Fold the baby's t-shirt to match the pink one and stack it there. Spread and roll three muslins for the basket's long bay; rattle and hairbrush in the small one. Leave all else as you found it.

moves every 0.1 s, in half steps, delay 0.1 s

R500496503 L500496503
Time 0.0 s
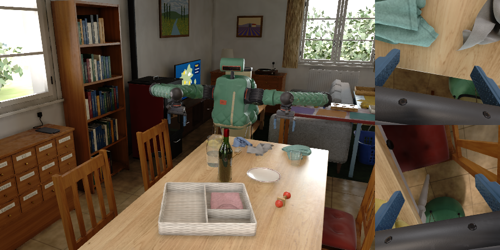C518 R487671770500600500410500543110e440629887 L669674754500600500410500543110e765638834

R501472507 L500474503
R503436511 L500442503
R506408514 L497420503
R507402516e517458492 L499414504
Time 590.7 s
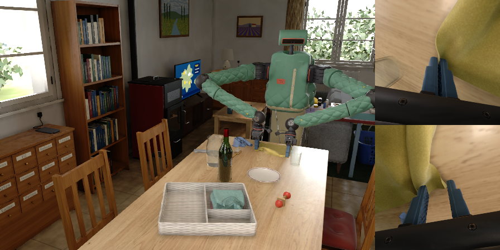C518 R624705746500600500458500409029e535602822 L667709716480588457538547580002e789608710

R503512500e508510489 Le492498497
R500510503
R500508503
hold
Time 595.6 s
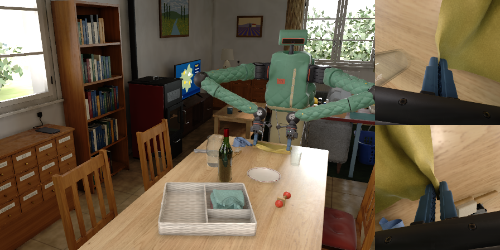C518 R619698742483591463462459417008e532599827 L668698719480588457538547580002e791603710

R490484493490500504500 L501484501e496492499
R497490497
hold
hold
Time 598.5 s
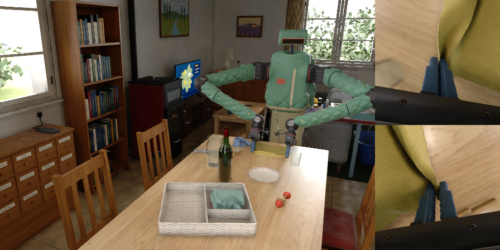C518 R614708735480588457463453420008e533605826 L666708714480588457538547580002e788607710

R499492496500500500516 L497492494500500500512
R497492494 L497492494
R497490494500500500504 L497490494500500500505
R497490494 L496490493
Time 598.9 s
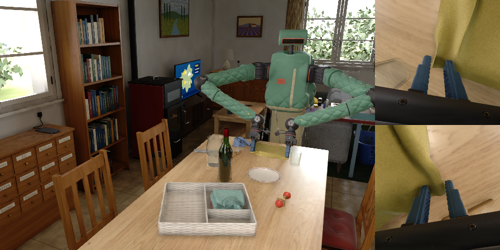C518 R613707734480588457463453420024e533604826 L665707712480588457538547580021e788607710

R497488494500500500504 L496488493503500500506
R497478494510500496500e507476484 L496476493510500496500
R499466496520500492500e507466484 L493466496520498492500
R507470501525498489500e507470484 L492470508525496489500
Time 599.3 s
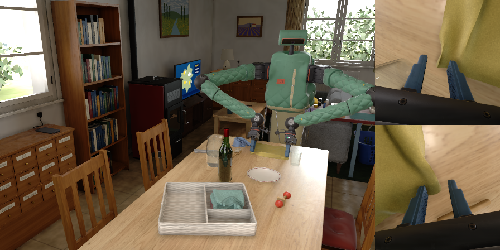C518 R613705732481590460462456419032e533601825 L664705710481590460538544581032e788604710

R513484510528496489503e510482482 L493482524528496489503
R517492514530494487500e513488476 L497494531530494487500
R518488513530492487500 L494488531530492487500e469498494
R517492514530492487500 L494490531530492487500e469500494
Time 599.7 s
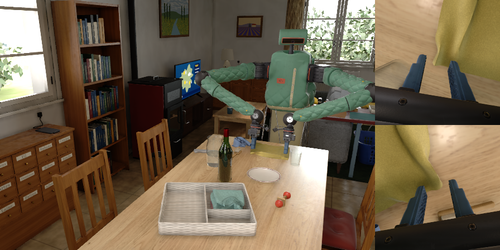C518 R614701733489596476461474412035e534595822 L663701713489597476539526589035e784599709

R516486513525494489500 L494486528525494489500e470500496
R511494511517496494500 L499496521516496493500e480508497
L500494508506500497503
R501498501501500499500
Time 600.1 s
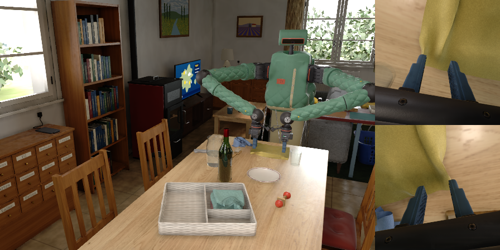C518 R618699735498600495465495407035e536593819 L662700719498600495535505593035e780598708

L501498501500500500500
hold
hold
hold
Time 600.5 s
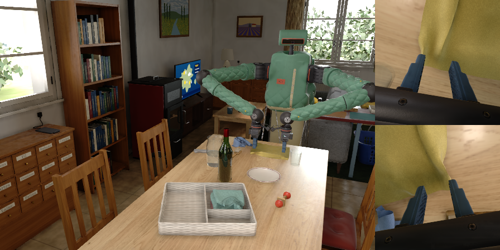C518 R618699735499600497465497406035e536593819 L662699719499600496535504594038e780598708

R527518499 L477518508
R548540497 L458538517501500499497
R540546497 L463546514
R513534499 L486534506
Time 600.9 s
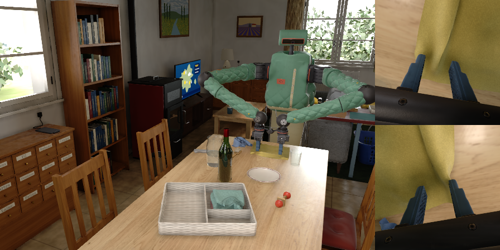C518 R624705735499600497465497406035e539597815 L656705721500600497535503594038e774602707

R504524501 L499524504
R503514503500500500506 L501514504500500503506
R500506500 L500506500
R500500497500500500511 L500500497500500500511
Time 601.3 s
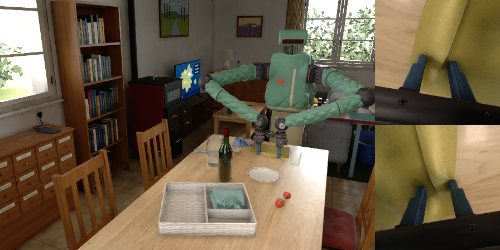C518 R625710734499600497465497406039e541601813 L655710721499600498535503594035e771606707

R499498496 L499500496
R499498496500500500505 L499500496500500500505
R499498496 L499500496
R499498496500500500505 L499500496500500500505
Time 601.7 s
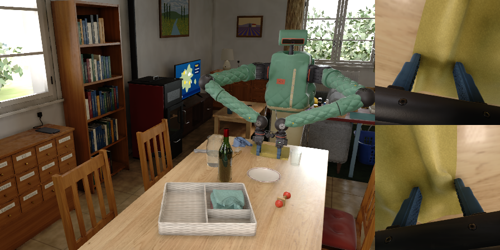C518 R624710733499600497465497406051e541601813 L655710720499600498535502594051e771606707

R499498496 L499500493
R499498496 L499500496500500500497
hold
R500496500 L500496500
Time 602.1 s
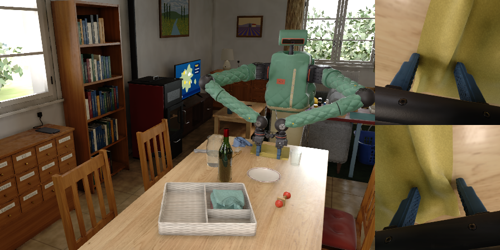C518 R624710732499600497465497406056e541601813 L654710719499600499535501594054e771606707

R497486503 L504486499e496492499
R490474504499500501482 L510474496496500501490
R475460511e487478516 L528460497496500501484
R463454517 L544454499
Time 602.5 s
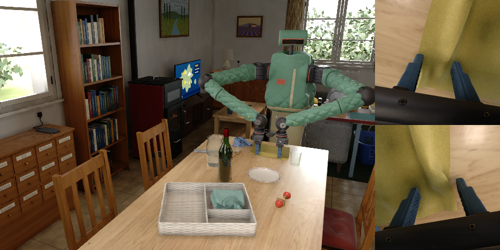C518 R622707732499600497465497406049e540600814 L656707718499600497535503593037e772604707

R473468513 L534468500
R492488506 L513488501
hold
R500500500
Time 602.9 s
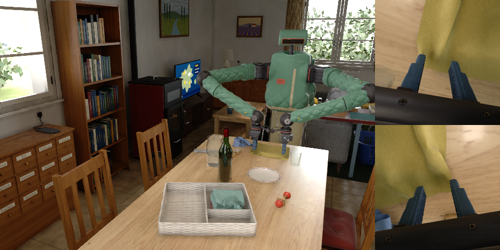C518 R618702734499600497465496406038e537595818 L661702718499600497535504594038e779600708

hold
hold
hold
hold
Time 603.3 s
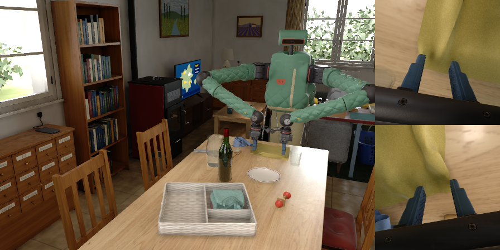C518 R617702734499600497465497406038e537595818 L661702718499600497535503594038e779600708

R501518504 L503520508
R503538508 L504538513
R501538507 L503538508
R501522501 L501522504
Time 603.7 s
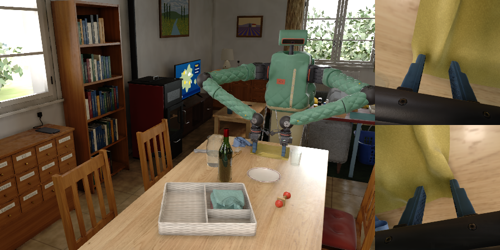C518 R618707735499600497465497406038e537598818 L662707719499600497535503593038e778603708

R501512501 L501512501
R501506504 L501508501500500500500
R500502503499500499497
R501500501500500500496 L503502503500500500497
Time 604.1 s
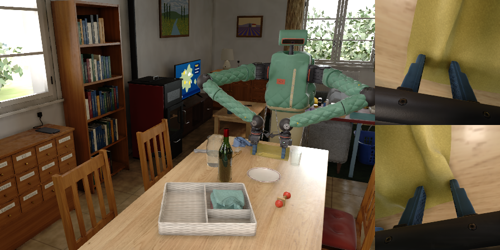C518 R618710735499600497465497406038e538601818 L661710719499600497535503593037e778605708

R500500500500500500509 L501502501
R500500500499500501497 L501502501500500500495
hold
hold
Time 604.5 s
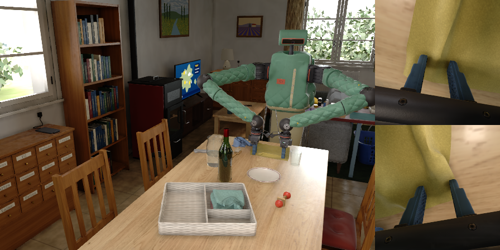C518 R618710735499600497465497406037e538601818 L662710720499600498535503593032e778605708

hold
R501500501500500500496 L501500501500500500495
hold
hold
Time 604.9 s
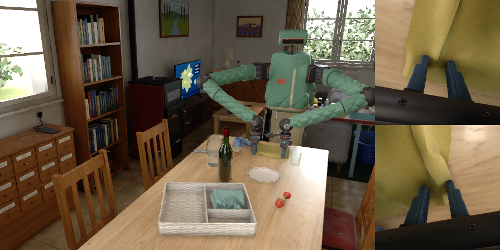C518 R618710735499600497465497406027e538601818 L662710720499600498535502593027e778605708

R501498501497500500496 L500500500499500501496
hold
R499500501500500500497 L501500501500500500497
hold
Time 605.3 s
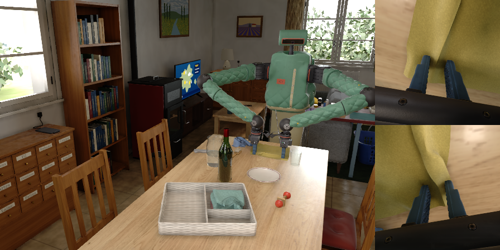C518 R618710735499600496465496406024e537601818 L661710719499600498535503593024e778605708

R501498501
hold
R501498501499500501497 L501500501499500499497
hold
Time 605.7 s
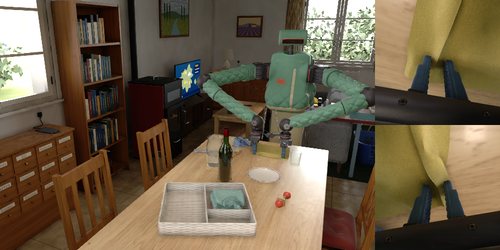C518 R618710735499600497465497406018e538601818 L661710719499600498535502593018e778605708

hold
hold
R501500501500500500496 L501500501499500501496
Re506502492
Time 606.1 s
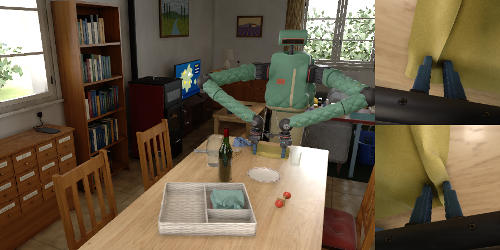C518 R618710735498600497465496406018e538601818 L661710719499600498536502593018e777605708

hold
hold
R500498503
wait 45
R501498501500500500496 L501500501500500500496
hold
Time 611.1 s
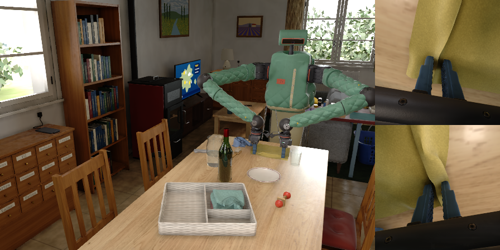C518 R618710735498600497465496406014e538600817 L661710719499600497536503593014e778605708

R501500501500500500496 L501500501500500500496
R500500503500500500497 L503500500500500500497
R500498503
L501500501500498500505
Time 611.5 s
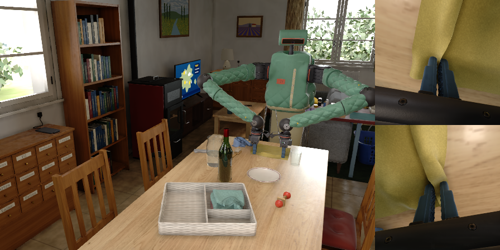C518 R618710735498600497465496406010e538600817 L661710719499600498536503593005e778605708

hold
R500500500500500500505
hold
R501498501
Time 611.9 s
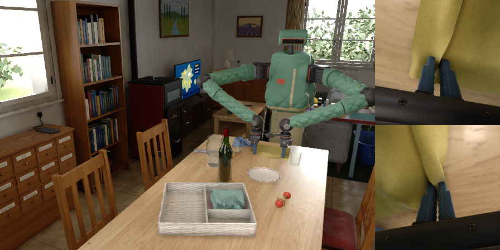C518 R618710735498600497465496406005e538600817 L662710719499600498535502594009e778605708

R501498501500500500497
hold
hold
R501498501500500500495
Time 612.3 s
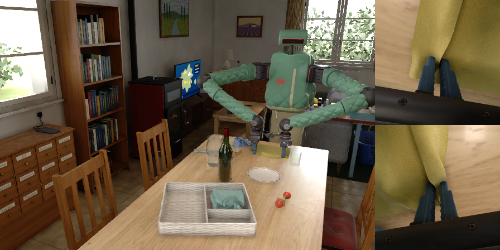C518 R618710735499600497465497406004e538600817 L661710719499600498535502594009e778605708

R500498503500500500505
hold
hold
hold
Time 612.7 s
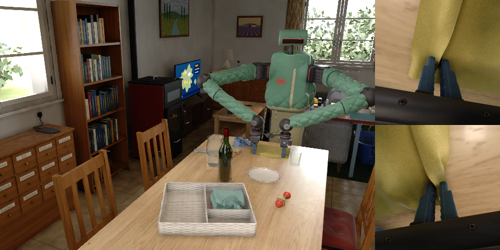C518 R618710735499600497465497406009e538600817 L661710719499600498535502594009e778605708

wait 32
R501500501500500500497 L501500501500500500497
hold
hold
R501498501500500500504
L501500501499500501504
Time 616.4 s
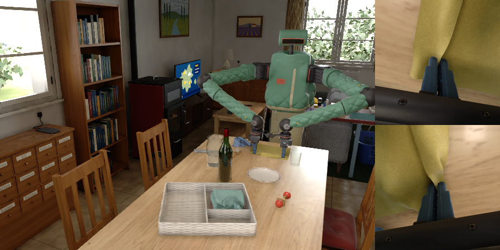C518 R618710735499600497465497406003e538600817 L662710719499600498535502594004e778605708

hold
R501498501499500501495 L501500501500500500495
hold
hold
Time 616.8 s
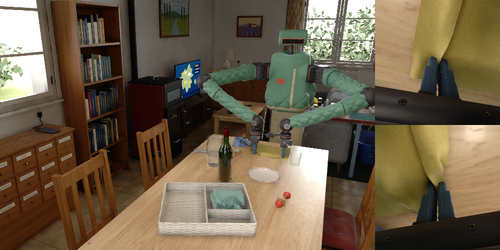C518 R618710735498600497465496406004e538600817 L662710719499600498535503594002e778605708

hold
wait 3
L501498501
R500492503 L503492503
R501482504 L503482506e493494499
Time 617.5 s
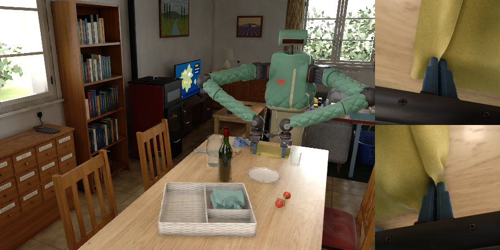C518 R618710735498600497465496406002e538600817 L662710719499600498535502594002e778605708

R503478506 L501478504e490492499
L501486504
hold
hold
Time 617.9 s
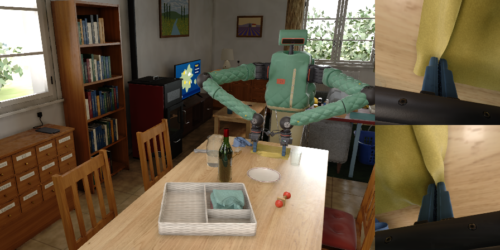C518 R618707736498600496465496406002e537598818 L662707720499600498535503594002e779603708

hold
hold
R504468510501500499500 L503468508
R506440517 L506440517501500499500
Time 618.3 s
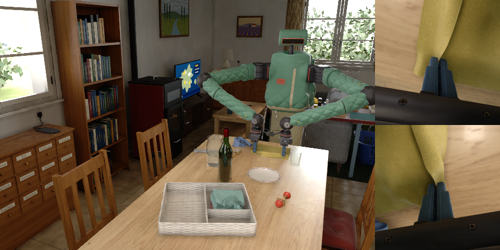C518 R618708736498600497465496406002e537599818 L662708720499600498535502594002e779603708

R507426521501500499500 L507428521
R508428523504500499500e496466507 L507428521e504466499
R508432523 L507430518501500499500
R508430517504500499500 L507430516504500499500
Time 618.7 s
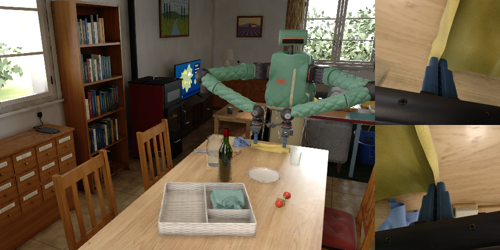C518 R619694740499600498465498406002e535592822 L663694723499600498535502594002e781596708

R507428510 L506430508
R504428501e501466499 L506428500501502499500e504468504
R504430499 L504428496e501464501
R506428497500502500500 L504428496e507466501
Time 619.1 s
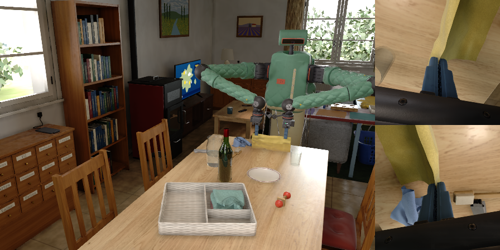C518 R621678741500600500465500406002e534584824 L664678725500600500536500593002e785589708

R506426497 L506428497
R506426497 L506426494500502500500
R506434492500502500500 L504434490
R506434486 L503432483500502500500
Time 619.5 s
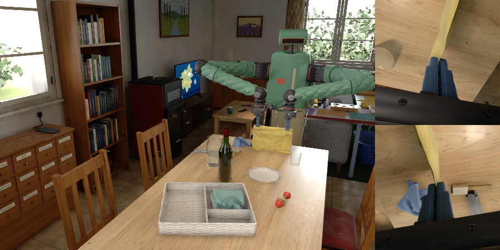C518 R622664740500600500464500407002e534576825 L665665724500600500536500593002e788581709

R506434483500502500500e513474487 L504434482e504472504
R506438486e513472487 L506440483500502500500e503472506
R504460493 L504458490e499488501
R503484500 Le493500499
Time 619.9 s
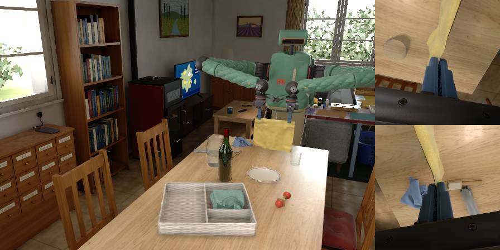C518 R623650737500600500463500407002e535569825 L666650719500600500538500593002e790574711

hold
hold
hold
hold
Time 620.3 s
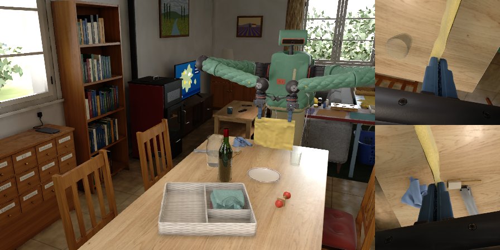C518 R623649736500600500463500407002e535568825 L666649719500600500538500593002e791573711

hold
hold
hold
hold
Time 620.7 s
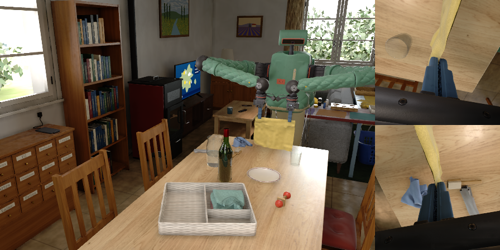C518 R623649737500600500463500407002e535568825 L666649719500600500538500593002e791573711

hold
hold
L500496503
hold
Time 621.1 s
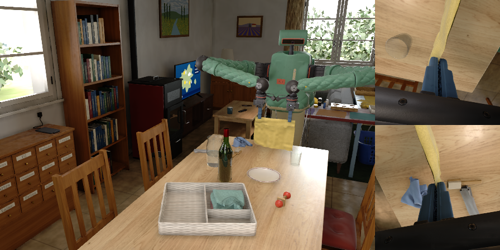C518 R623649737500600500463500407002e535568825 L666649719500600500538500593002e791573711

hold
hold
hold
hold
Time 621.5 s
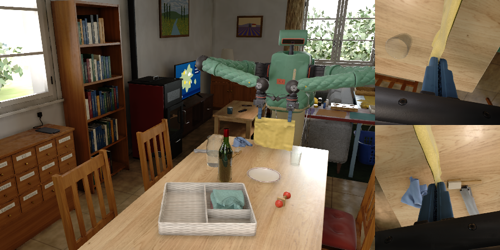C518 R623649737500600500463500407002e535568825 L666649719500600500538500593002e790573711

hold
R501536501 L501536501
R503572506 L503572506
R510576527 L510576527
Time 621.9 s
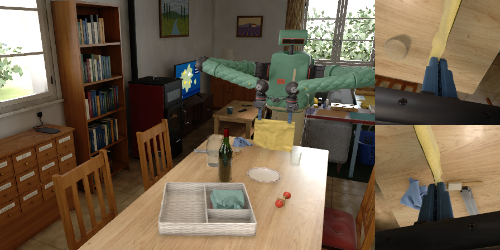C518 R623654737500600500463500407002e535570824 L666655719500600500538500593002e790575711

R518554547e496528499 L517554548
R524542561e494522503 L525542562
R527542566e494526503 L527542566
R528552571e496532501 L528552571
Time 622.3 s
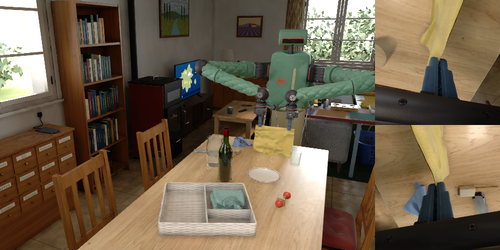C518 R627667746500600500463500407002e534576824 L670667729500600500538500593002e791581710

R530558572 L530558572
R530562575 L530562575e500540497
R530562575 L530562575e494538497
R527558572 L528558571
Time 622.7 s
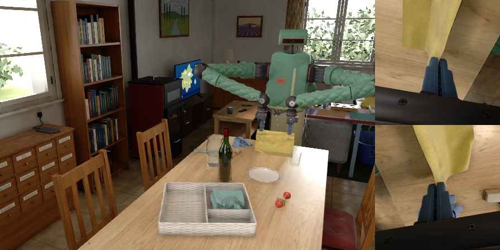C518 R632678760500600500463500407002e533583826 L676678743500600500538500593002e792589710

R527558569 L527558569
R527554566 L525552568
R527556566 L527556566
R528556568e506544492 L528556568e489544500
